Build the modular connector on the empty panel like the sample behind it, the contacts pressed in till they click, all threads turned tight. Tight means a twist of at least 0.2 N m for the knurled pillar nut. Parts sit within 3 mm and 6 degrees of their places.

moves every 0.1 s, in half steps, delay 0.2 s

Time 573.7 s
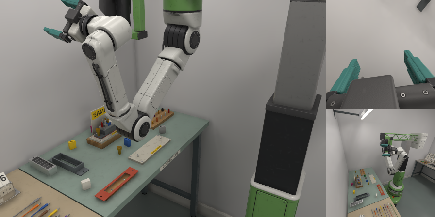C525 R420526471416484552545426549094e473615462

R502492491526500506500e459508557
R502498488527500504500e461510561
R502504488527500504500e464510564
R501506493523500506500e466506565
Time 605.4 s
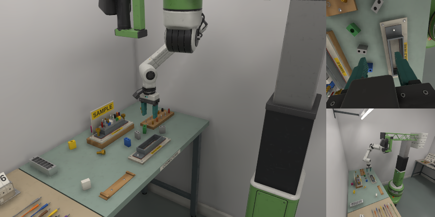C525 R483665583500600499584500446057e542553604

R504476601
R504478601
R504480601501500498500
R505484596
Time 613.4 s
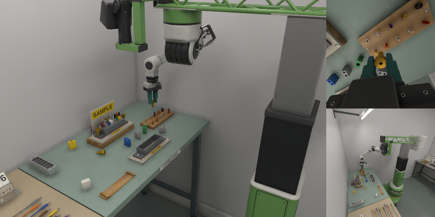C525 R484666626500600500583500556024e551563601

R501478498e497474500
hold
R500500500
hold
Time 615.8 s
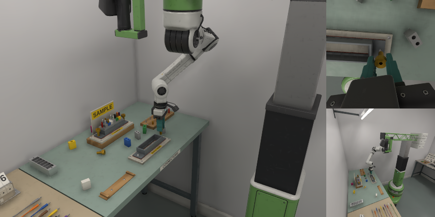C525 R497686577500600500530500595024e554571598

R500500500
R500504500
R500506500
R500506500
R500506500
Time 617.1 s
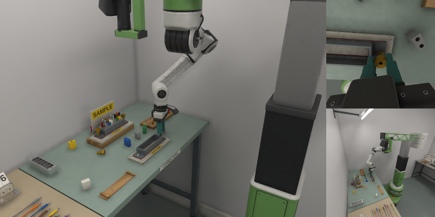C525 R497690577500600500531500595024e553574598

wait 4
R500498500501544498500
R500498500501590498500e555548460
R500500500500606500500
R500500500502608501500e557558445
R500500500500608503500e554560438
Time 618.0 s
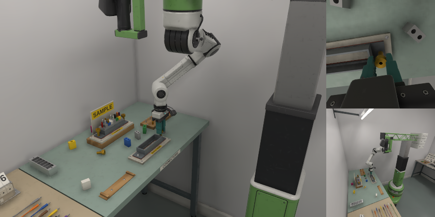C525 R497690577501600500567499574024e561582591

R500500500499608502500e547562435
R502500501499608502500
R502500501500608500500e532560431
R502500501500606500500e526564426
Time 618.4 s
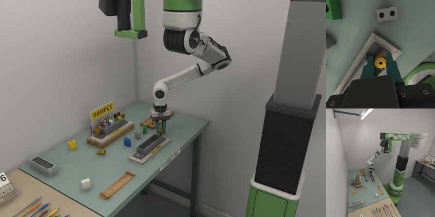C525 R496690577500600500600500502024e571595578

R503500500500606500500
R503500500500608500500e512560425
R503498500500608500500e504564418
R503498500500608500500
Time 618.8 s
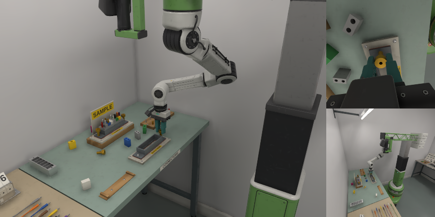C525 R496690577500600500571500429024e575608562

R501500498500608500500e488558422
R501500498500608500500e480558420
R500500500500606500500e473554422
R500498500500606500500e482530455
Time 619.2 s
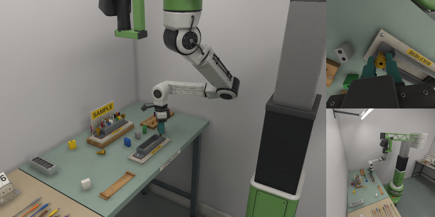C525 R497690577500600500497500400024e573621545

R500498500500608500500e494508488
R500498500500608500500e500500500
R500498500500608500500e498502499
R502498501500608500500e498502496
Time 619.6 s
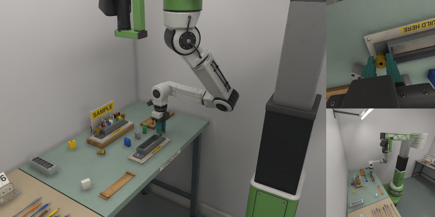C525 R497690577500600500426500433023e571625539

R502498501500608500500e502496507
R502498501500608500500e504494508
R502498501500606500500e502498504
R502498501500606500500e501500498
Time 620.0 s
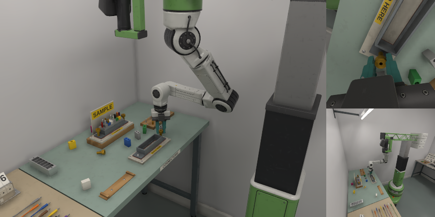C525 R496690577500600500400500508023e571625539

R502498501500608500500e500500497
R502498501500608500500e500500497
R503498500500608500500e503498502
R503498500500608500500e500502497
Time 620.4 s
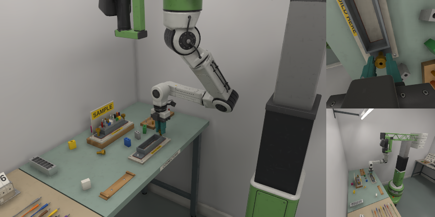C525 R496690577500600500437500578023e570626538

R503498500500600500500e492510481
R503498500500562500500
R503498500500522500500
hold
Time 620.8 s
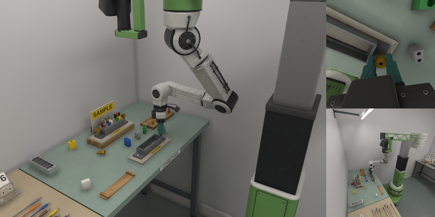C525 R496690577500600500506500600023e569628535

hold
R500498500500500500500
hold
hold
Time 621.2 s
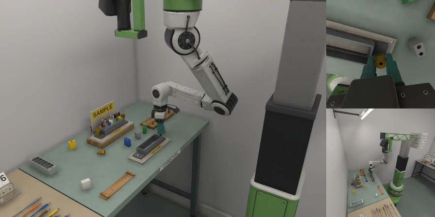C525 R496690577500600500511500599023e568628535

hold
R500500500500500500500
hold
hold
hold
R500500500500500500510
R500500500500500500508
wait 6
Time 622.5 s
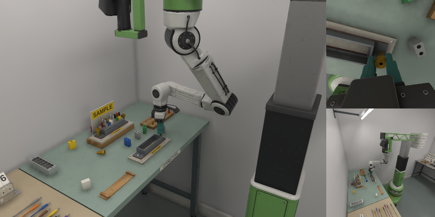C525 R496690577500600500512500599024e568628535

R500498500500488500500
R501498498500448500500
R503498500501410498500e530458562
R503500500500396500500
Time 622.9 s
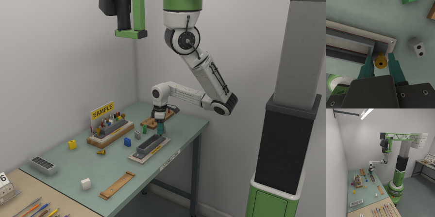C525 R496690577500600500504500600031e570626538

R501500498500394500500e521446576
R500498500500392500500
R500498500500392500500e507442577
R500500500500394500500
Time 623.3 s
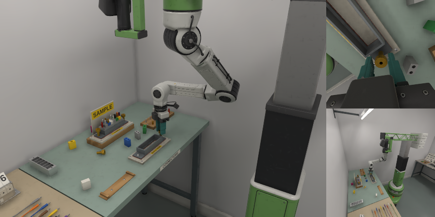C525 R497690577500600500432500574031e575614555

R501500498499394502500
R500498500499394502500e488438570
R500498500500394500500
R500500500500394500500
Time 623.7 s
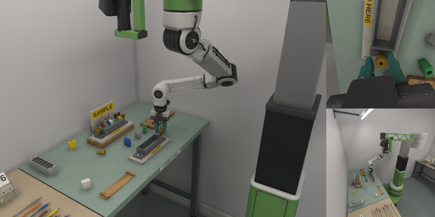C525 R497690577500600500400500502031e574600571

R500500500500394500500e467440563
R500500500500394500500
R500500500500392500500
R500498500500392500500e451442555
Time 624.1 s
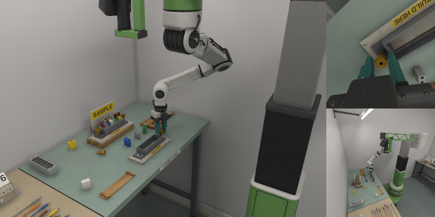C525 R497690577500600500429500430031e566587586

R500498500500394500500e456454542
R501498498498394499500e474474523
R500500500498394499500e492492507
R500500500500394500500e500500500
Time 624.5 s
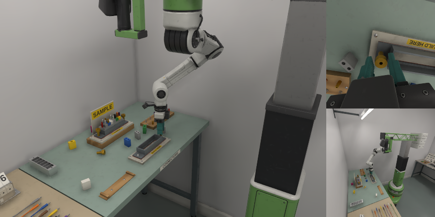C525 R496690577500600500502500400031e557578595

R500500500500394500500e503500500
R500500500500392500500e500500500
R500498500500392500500e500498500
R500498500500392500500e500500500
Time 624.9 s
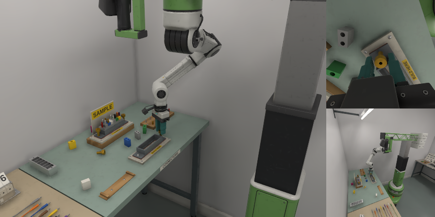C525 R497690577500600500573500432031e557578595

R500500500500394500500e500500500
R500500500500394500500e500500500
R500500500500392500500e500500500
R500500500500392500500e500500500
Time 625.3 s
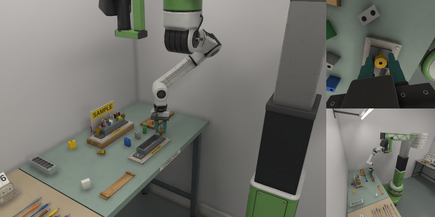C525 R497690577500600500600500505031e557577595

R500498500500392500500e500500500
R500500500500392500500e489492507
R500500500500394500500e463472524
R500500500500394500500
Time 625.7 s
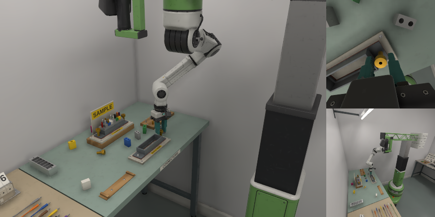C525 R497690577500600500565500576031e556577596

R501498498500404500500e431454535
R500498500500442500500
R500498500500480500500
R501500498
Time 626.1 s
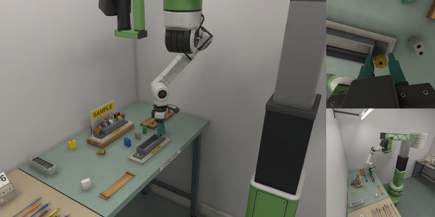C525 R497690577500600500498500600031e544568602

hold
R500500500500502500490
hold
hold
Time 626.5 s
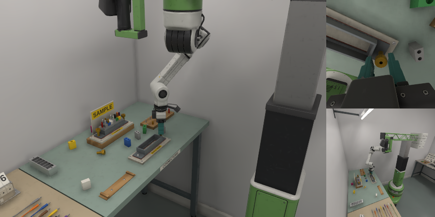C525 R497690577500600500495500600031e544568602

hold
hold
hold
R500500500500510500500
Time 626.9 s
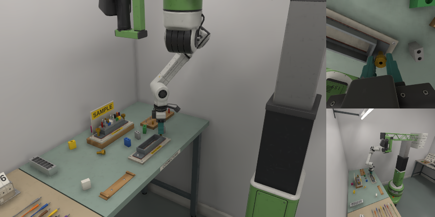C525 R497690577500600500495500600024e544568602

R500500500500548500496e539524483
R500500500500586500500
R500500500500604500500e572554458
R500500500500608500500
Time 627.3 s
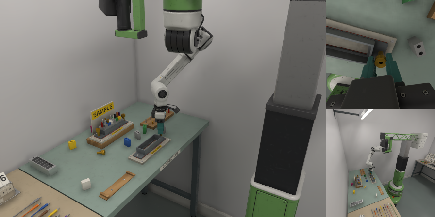C525 R497690577500600500529500596024e551573599

R500500500500608500500e565558447
R500500500499606502500
R500500500499606502500e552560439
R500500500500608500500
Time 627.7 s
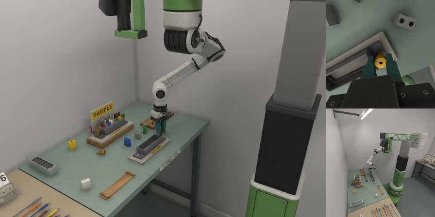C525 R497690577500600500589500545024e564585588

R500500500500608500500e538562433
R502500501500606500500
R502500501502606501500e527562427
R502500501502606501500e521564422
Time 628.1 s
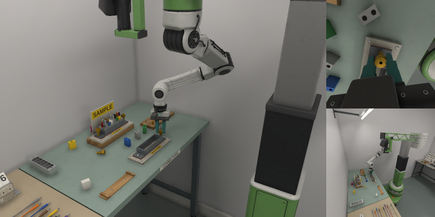C525 R496690577501600500594499467024e572598574

R503500500500608500500e511562422
R503500500500608500500e504558421
R503500500500606500500e497558421
R503500500500606500500
